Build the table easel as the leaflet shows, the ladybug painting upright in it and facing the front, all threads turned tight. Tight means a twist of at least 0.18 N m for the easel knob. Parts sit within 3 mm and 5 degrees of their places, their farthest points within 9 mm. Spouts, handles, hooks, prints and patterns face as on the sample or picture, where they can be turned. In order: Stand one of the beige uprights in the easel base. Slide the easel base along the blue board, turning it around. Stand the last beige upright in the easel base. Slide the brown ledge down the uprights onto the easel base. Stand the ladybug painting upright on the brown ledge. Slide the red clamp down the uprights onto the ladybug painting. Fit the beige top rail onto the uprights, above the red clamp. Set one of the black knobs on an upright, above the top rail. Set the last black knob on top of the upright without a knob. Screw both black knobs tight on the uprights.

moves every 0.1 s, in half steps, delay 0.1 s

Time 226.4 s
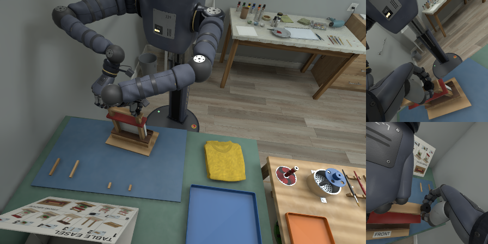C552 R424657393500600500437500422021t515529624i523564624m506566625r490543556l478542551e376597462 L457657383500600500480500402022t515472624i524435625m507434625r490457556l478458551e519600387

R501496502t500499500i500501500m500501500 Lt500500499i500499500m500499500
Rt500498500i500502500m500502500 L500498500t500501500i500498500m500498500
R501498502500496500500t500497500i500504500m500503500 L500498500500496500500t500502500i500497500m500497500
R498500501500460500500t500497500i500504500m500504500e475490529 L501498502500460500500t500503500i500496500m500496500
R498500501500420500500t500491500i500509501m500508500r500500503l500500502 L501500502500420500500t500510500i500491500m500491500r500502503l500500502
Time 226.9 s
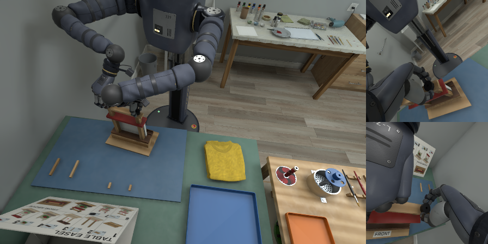C552 R424656393500600500441500419027t515526624i524567625m506569625r490543556l478542551e374596464 L456657383500600500484500401027t515474624i524432625m507431625r490457556l478458551e522599387

R499500503500400500500r500498506l500499504 L503500501500398500500t500509500i500493500m500493500r500502506l500501504
R502502504500396500500i500506500r500496505e457486559 L501502502500396500500t500506500i500495500r500502506l501502506e601508493
R498500501500404500500r500498505l501498505 L502500499501406502500r500500503l500501504
R497498499499418498500r500501503l500499503e487476527 L502498499501418502500r500500502e579490503
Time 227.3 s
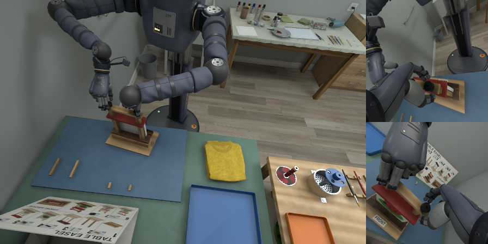C552 R424657394499600501499501400042t515518624i524575625m506576625r490541561l478541554e367594474 L457657383501600499545499411043t515482624i524425625m507424625r490460561l478459555e537600385

R497498499501426497500r500501503 L501500502501426502500r500500502l500500502
R499498498499430498500r500500502l500500502 L501500502501430502500e556480506
R499498498499430498500 L501500502501430502500r500500502e546464505
R500500500499430498500r500499501e507528487 L500500500500430500500r500500502
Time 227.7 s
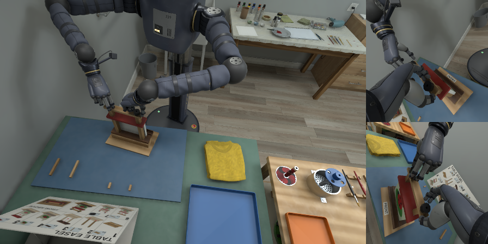C552 R424656393499600501553501415044t515518624i524576625m506576625r490541565l478540558e365591477 L457657383500600500586500449044t515483624i524424625m507424625r490460564l478460558e552598386

R499502503500432500500 L500500500500432500500r500500502l501501501
R500498500500434500500r500500501l501499501 L498498501500434500500
R500502500500434500500 L500502504500436500500
R500500500500434500500e528518460 L501500502500436500500e510506501
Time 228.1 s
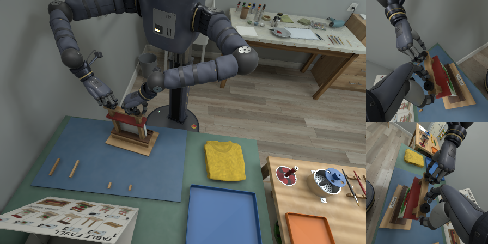C552 R423656394499600501587501451044t515518624i524576625m506576625r490540566l478540559e368598473 L457657383500600500600500497044t515483624i524424625m507424625r490460566l479461559e557588387

R500502500500430500500 L501500502500430500500e511550499
R500500500500426500500 L501500497501424502500
R502502499500416500500 L498498496501414502500
R499502498500404500500e572500427 L497500499500404500500e451558493
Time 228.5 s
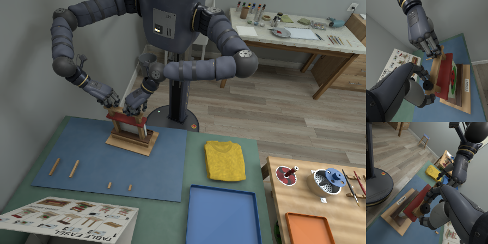C552 R423657394500600500600500500044t515518624i524576625m506576625r490540566l479539560e375601464 L457657384500600500589500546044t515483624i524424625m507424625r490460566l479461559e558593387

R497500499500396500500 L497500499499394498500
R497498499499392503500 L500502500500390500500e405528492
R500500500501414502500 L498498501497416499500
R501500502501458502500 L499498503499458498500
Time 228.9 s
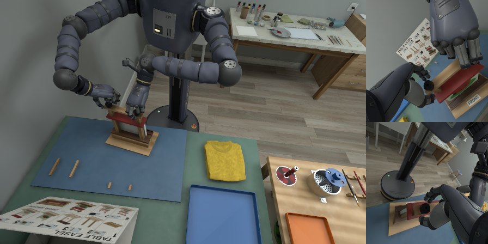C552 R423657393501600500573500568044t515518624i524576625m506576625r490540566l479539560e391601449 L457657383499600501534500594044t515483624i524424625m507424625r490460566l479461559e544602385

L501500502
hold
hold
L500500500
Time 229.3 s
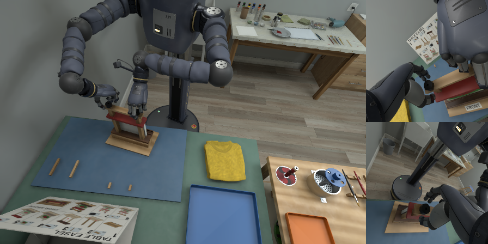C552 R423657394500600500559500580044t515518624i524576625m506576625r490540566l479539560e396601446 L457657384499600500516500599044t515483624i524424625m507424625r490460566l479461559e539602385

R499500498
hold
hold
R500500500
hold
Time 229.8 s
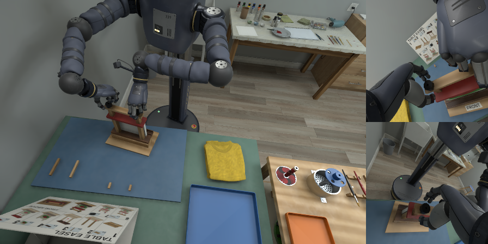C552 R423657393500600500560500580044t515518624i524576625m506576625r490540566l479539560e396601446 L457657383500600500516500599044t515483624i524424625m507424625r490460566l479461559e539602385

hold
R498500501t500504501i500497501m500495500 L497500499t500496500i500504500m500504500
Rt500512501i500489501m500488500 L494500501t500488500i500512500m500512500
Rt500511500i500489500m500488500 Li500512500m500512500
Rt501504499i500497499m500497499 Lt500490500i500505500m500505500
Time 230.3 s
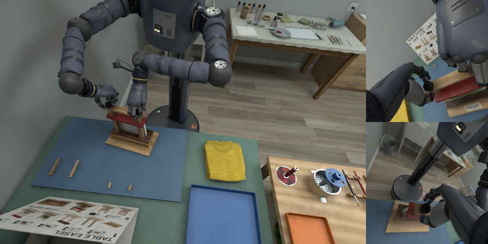C552 R423657393500600500560500580030t515524625i524570626m506569626r490540566l479539560e396601446 L456657383500600500516500599030t515476624i524431625m507431626r490460566l479461559e538602385

Rt502516496i499492498m499492497r500500498l500501498 Lt500502500i500501500m499501500
Rt503528490i498487496m499486494r500500497l500500497 Lt501489497i499506498m499507497r500500499l500500499
Rt504537484i498481494m499481492l501500497 Lt502476491i498514496m499515494r500500497l500500497
R500500500500504500500t503532486i498484494m500483492r500500497l501500497 L500500500500506500500t504465484i497518493m499519491
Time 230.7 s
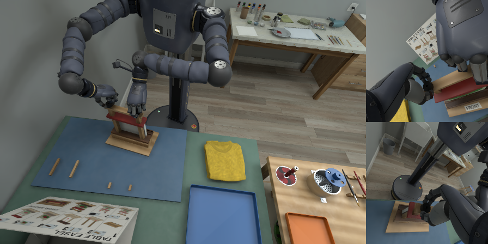C552 R423657393500600500560500580020t516530624i523564625m506566625r490540564l479539558e396601446 L456657383500600500516500599021t515472624i524437625m506434625r490460565l479461559e538602385

R500500500500530500500t502524491i498488496m500486494r500500497 L500500500500538500500i498515494r500500497
R501500502500558500500t501522492i498490497m499487495l500500498e452502533 L503500501500574500500t502472489i498513495m500517493r500500497l501499498
R501500502500572500500t502521493i498491497r500500497l500500498 L504500500500592500500t501478493i498511497m500514495l501499498
R501500502500574500500t502522492i498490497l500500498 L504500500500596500500t500477491i498512496m500515494r500500497l501499498
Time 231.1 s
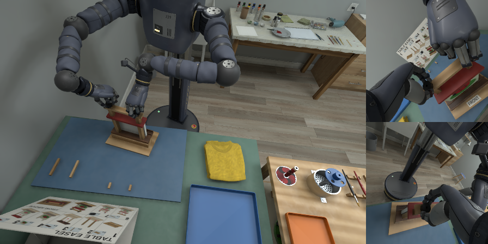C552 R423657393500600500580500561020t515530624i524564625m506566625r490540561l479539555e391601449 L456657383500600500550500586019t517470623i524438624m506435625r490460562l479460556e545601385

R500500500500574500500t502519494i499492498m500489496r500501497l500501498e438502554 L504500500500596500500t500476491r500500497l500500498e564482513
R500500500500572500500t502521493i499491497m500488496r500501497l500501498 L502502499501592502500t500477492i499511497m500513495l500500498e545464508
R500500500499564498500t502523492i499489497m500487495 L502502499501582502500t499480493i498510497r500499497l500500498
R500500500497556499500t502522492i498490497r500501498l500501499 L504500498501572502500t499481494i498509498m500512496l500499498
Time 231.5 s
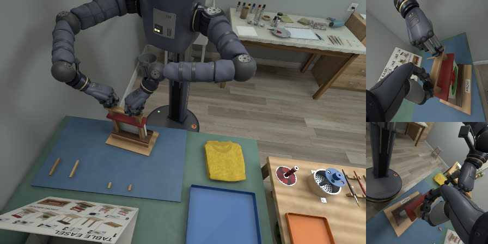C552 R423657393499600501599500511020t515529624i524564625m506566625r490541557l479540552e379602460 L457657383500600500594500535019t516471624i524438625m506435625r490460559l479460553e558597387

R500500500500554500500t501516495i498494498m500490496l500501499e466490539 L503500496501568502500t498482495i498508498m500511496e495470498
R500502500500554500500r499501499 L503502496500568500500t498483495i499507498r499499499
R500502500500554500500t502515496m500491497r499502499 L503502496500570500500t498485495m500509496l500499499
R500500500500556500500t503518494i499492498m500489496 L502502499500572500500t498487496i499505498m500509497r500498499
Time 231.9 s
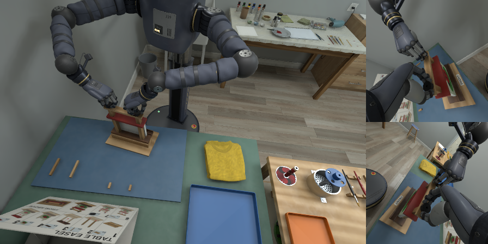C552 R423657393500600500596500472021t514529624i523564625m506566625r490542556l478541551e371600468 L457657383500600500599500486020t516471624i524438625m506435626r490459557l478459551e558592387

R499500498500564500500t503522492i499490497m500487495r500501500e477468533 L502502499500572500500
R499502498500568500500t503521493i499491497m500488495 L500502500500572500500t498484495i499507498m500510496
R498502501500568500500 L500502500500570500500t499481494i499509497m500512495e446514493
R499500503500568500500t503518494i499493498m499489496 L500502500500568500500t499479493
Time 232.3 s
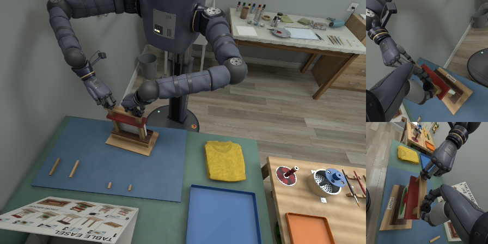C552 R423657393500600500573500431020t514529624i524563625m507566625r490543556l478541551e366594475 L457657383500600500578501438020t516471624i524438625m506435625r490457556l478458551e551599386

R499502503500568500500t503519494e498476505 L499502498498568501500m499512495
R500502500500570500500t504521493i498492497m499487495e500502500 L499502498498568501500
R497502499500572500500t506523492i498490497m499485494 L499502498499570498500t498480493
R497500499500572500500t507526491i498489497m499484494 L498502501499572498500
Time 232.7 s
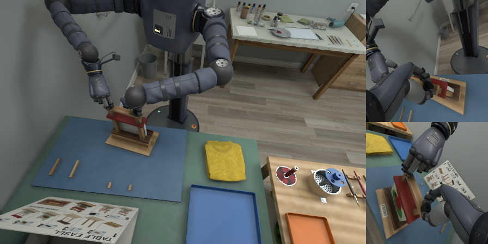C552 R424657394500600500531500405020t512530624i524563624m507567625r490543556l478541551e366590477 L457657383499600500539500408019t517471624i524438625m506435625r490457556l478458551e538601385

R496500497500572500500 L498502501499572498500e427496508
R496500497500574500500t509526490m499483493 L500502500500570500500t495479493i498511497
R497502499500574500500t510525491i498491497m498484494 L500502500500572500500
R496500502500568500500t511523492i498493497m498486494 L500502500499566498500t492479492i498511496e443492512
